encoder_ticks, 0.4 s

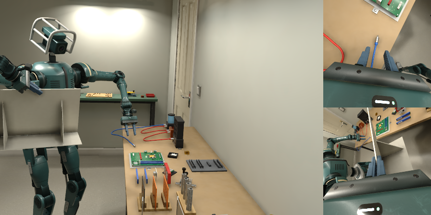R joints 130 70 -118 66 -29 97 -38, 460 -405 467, 12 78 -61, 70 -50 -51, 3. L joints 60 83 -98 115 -121 23 15, 407 330 76, 49 -31 -82, -52 -86 1, 40. Torso joints 490. Base. Camera 1692 -1263 740, -54 81 -23, 83 56 5
3527,2846,705,2795,1715,3155,1618,3,2726,2990,933,3352,671,2311,2217,40,490,0,0,2048

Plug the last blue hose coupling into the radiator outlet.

3528,2845,705,2794,1716,3158,1621,0,2728,2890,898,3257,619,2269,2274,28,489,0,0,2048
